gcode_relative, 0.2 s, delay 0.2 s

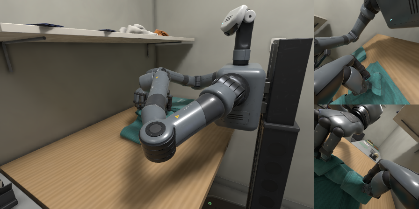R 529 41 936, 2 24 -97, 10 97 24, 2, tips 15 34 124, 24 51 125, 6 54 126, -13 48 121. L 370 51 937, -3 -14 -99, 9 99 -14, 2, tips 15 -32 123, 24 -51 125, 6 -51 126, -13 -49 121. Base. Camera 27 836 1251, 43 -85 -31, -89 -45 -3

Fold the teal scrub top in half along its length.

T1 G91 G1 X-2.1 Y-16.8 Z-15.9 A-2.6 B0.3 C0.0 S0.0
T2 G91 G1 X-2.0 Y-17.7 Z-16.0 A1.5 B-0.4 C-0.1 S0.0
